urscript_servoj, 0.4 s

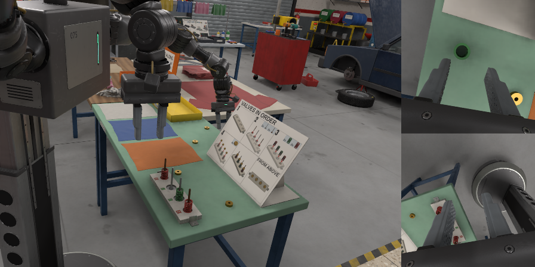R joints 140 41 -125 128 -68 28 -129, 419 -291 412, 0 0 -100, -87 -50 0, 36. L joints 82 60 -117 60 -44 25 49, 541 577 98, 19 -24 -95, -78 -63 0, 46. Torso joints 844. Base. Camera 593 -883 697, -10 91 -41, 98 16 11
servoj([2.4401, 0.7077, -2.1897, 2.2271, -1.1830, 0.4960, -2.2521]) # right
rq_move(172) # right
servoj([1.4238, 1.0430, -2.0355, 1.0507, -0.7736, 0.4331, 0.8472]) # left
rq_move(149) # left
set_torso([0.844])
set_base([0.000, 0.000, 0.0000])

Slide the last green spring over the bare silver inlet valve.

servoj([1.3725, 0.9903, -2.0331, 0.9604, -0.7381, 0.4642, 0.8429]) # left
set_base([0.000, 0.000, 0.0005])
